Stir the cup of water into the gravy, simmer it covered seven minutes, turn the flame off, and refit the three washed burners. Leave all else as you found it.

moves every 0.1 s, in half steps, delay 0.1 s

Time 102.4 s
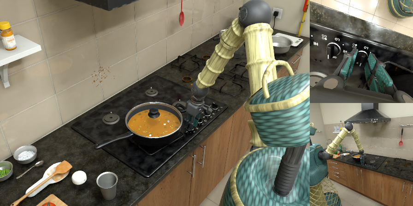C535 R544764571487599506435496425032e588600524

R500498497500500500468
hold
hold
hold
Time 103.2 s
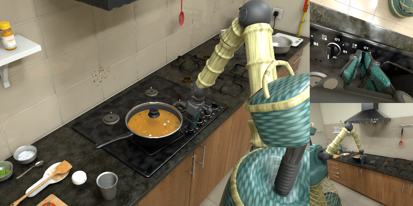C535 R544764571487599506434496425011e587600524

R500500500
hold
hold
R500500500503488500500
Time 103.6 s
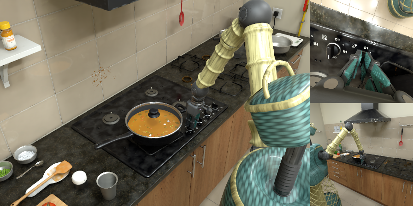C535 R544764571487599506435496425011e587600524

R500500500504472499500
R500500500506452498500
R500500500508438497500
R500500500510430497500
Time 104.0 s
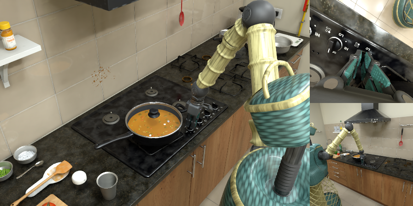C535 R544764571487599505451498413011e591601525

R500500500512428496500
R500500500512428496500e523508507
R499500498511428494500e501500502
R499500498512426496500e488496497
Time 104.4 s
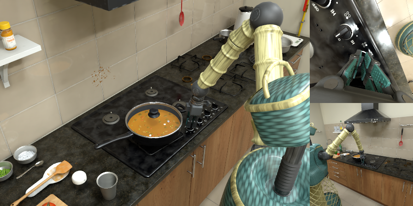C535 R544764571487599505509506401011e599604527

R499500498512426496500e489496496
R500500497512430496500e489496496
R500500497510434497500e490496497
R500498497508448497500
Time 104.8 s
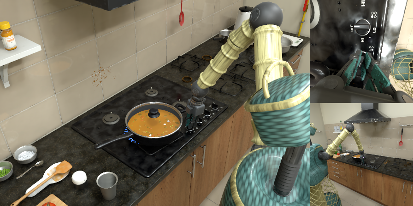C535 R544764571487599505558511420012e599604527

R500498497508466497500e489496496
R500498497504484499500
hold
R502498496
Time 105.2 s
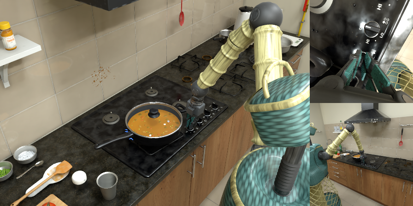C535 R544764571488599505575513434012e599604527

R500498497503500500500
hold
R502498496
hold
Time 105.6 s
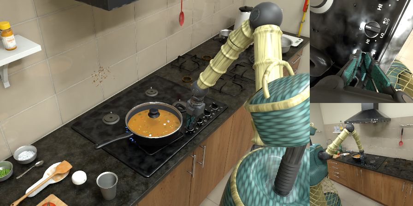C535 R544764571488599505575513435012e599604527

R500498497
hold
R502498496
R500498497
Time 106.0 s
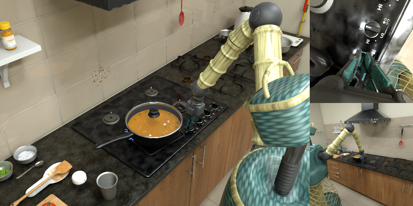C535 R544764571488599505575513435012e599604527

hold
hold
hold
hold
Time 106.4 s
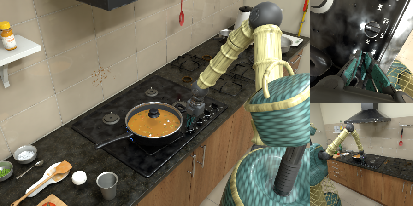C535 R544764571488599505575513435012e598604527

hold
hold
hold
hold
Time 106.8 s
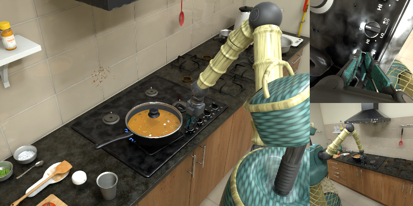C535 R544764571488599505575513435012e598604527

hold
hold
hold
hold
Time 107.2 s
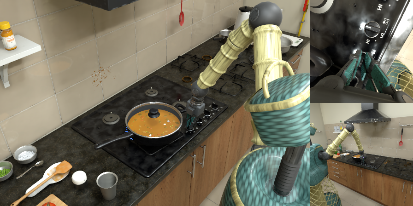C535 R544764571488599505575513435012e598604527

hold
hold
hold
hold
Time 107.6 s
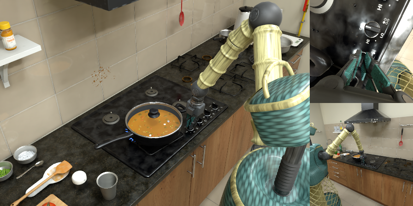C535 R544764571488599506575513435012e598604527

hold
hold
hold
hold
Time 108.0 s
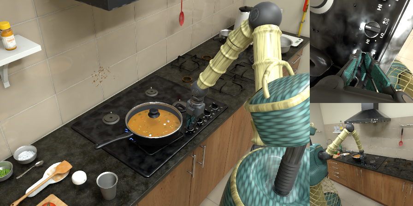C535 R544764571488599506575513435012e598604527

hold
hold
hold
hold
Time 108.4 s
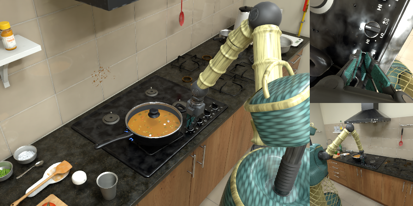C535 R544764571488599506575513435012e598603527

hold
hold
hold
hold
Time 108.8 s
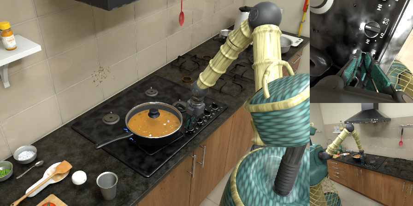C535 R544764571488599506575513435012e598603527

hold
hold
hold
hold
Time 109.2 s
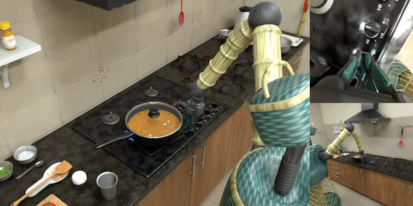C535 R544764571488599506575513435012e598603527

hold
hold
hold
hold
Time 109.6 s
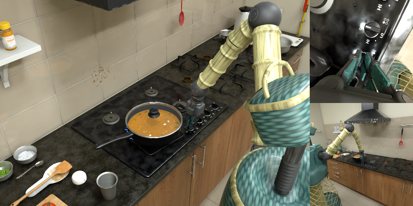C535 R544764571488599506575513435012e598603527

hold
hold
hold
hold
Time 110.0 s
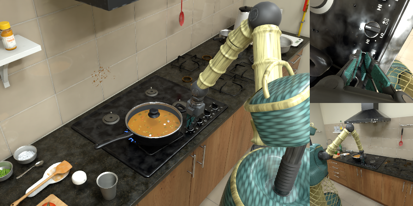C535 R544764571488599506575513435012e597603527

hold
hold
hold
hold
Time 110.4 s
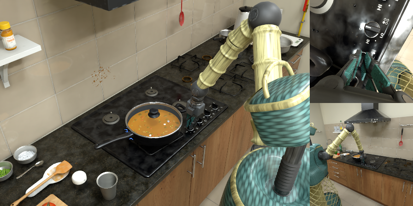C535 R544764571488599506575513435012e598603527

hold
hold
hold
hold
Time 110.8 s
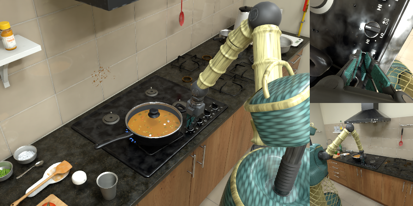C535 R544764571488599506575513435012e597603527

hold
hold
hold
hold
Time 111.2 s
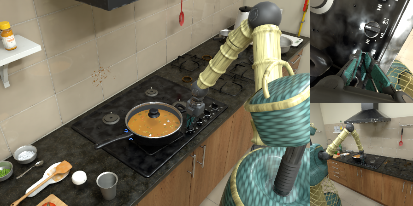C535 R544764571488599506575513435012e597603527

hold
hold
hold
hold
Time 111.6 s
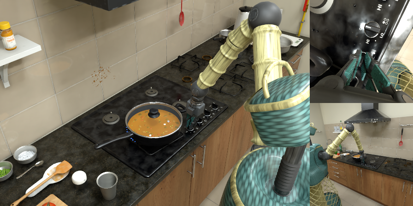C535 R544764571488599506575513435012e597603527

hold
hold
hold
hold
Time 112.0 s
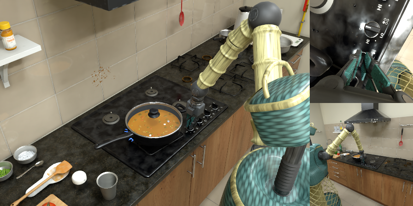C535 R544764571488599506575513435012e597603527

hold
hold
hold
hold
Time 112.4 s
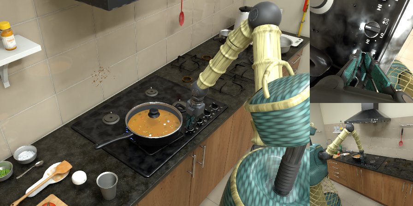C535 R544764571488599506575513435012e597603527

hold
hold
hold
hold
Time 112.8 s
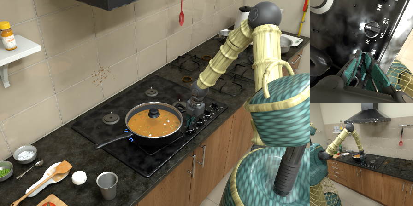C535 R544764571488599506575513435012e597603527

hold
hold
hold
hold
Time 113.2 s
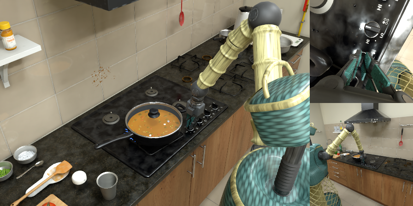C535 R544764571488599506575513435012e597603527

hold
hold
hold
hold
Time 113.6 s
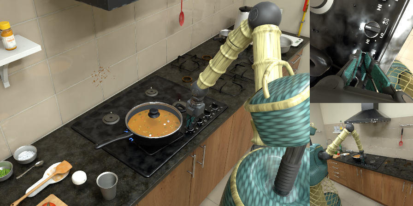C535 R544764571488599506575513435012e597603527

hold
hold
hold
hold
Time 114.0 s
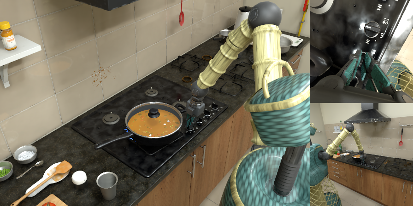C535 R544764571488599506575513435012e597603527

hold
hold
hold
hold
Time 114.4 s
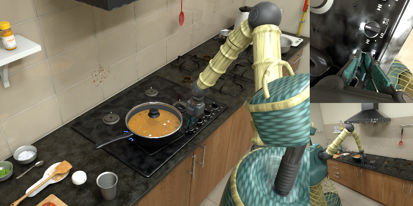C535 R544764571488599506575513435012e597603527

hold
hold
hold
hold
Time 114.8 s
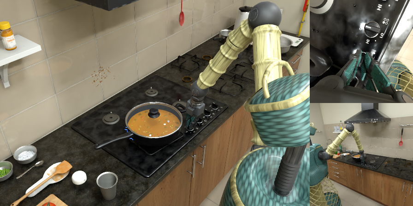C535 R544764571488599506575513435012e597603527

hold
hold
hold
hold
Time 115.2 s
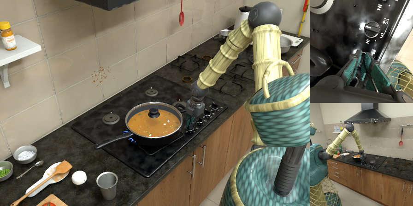C535 R544764571488599506575513435012e597603527

hold
hold
hold
hold
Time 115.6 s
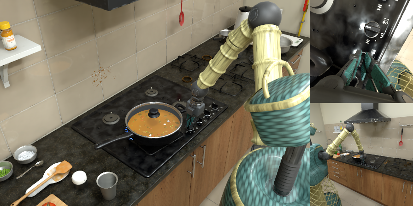C535 R544764571488599506575513435012e597603527

hold
hold
hold
hold
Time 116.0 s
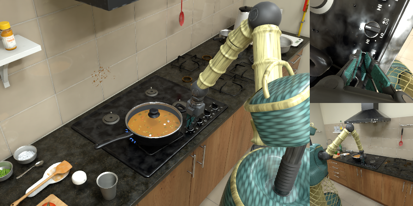C535 R544764571488599506575513435012e597603527

hold
hold
hold
hold
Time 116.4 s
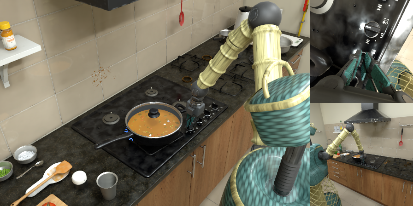C535 R544764571488599506575513435012e597603527

hold
hold
hold
hold
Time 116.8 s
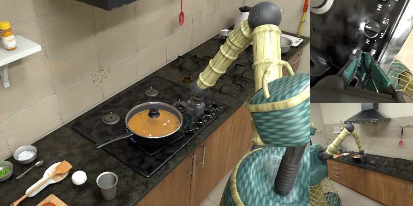C535 R544764571488599506575513435012e597603527

hold
hold
hold
hold
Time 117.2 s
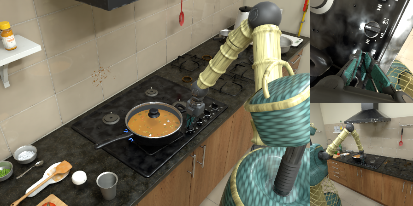C535 R544764571488599506575513435012e597603527

hold
hold
hold
hold
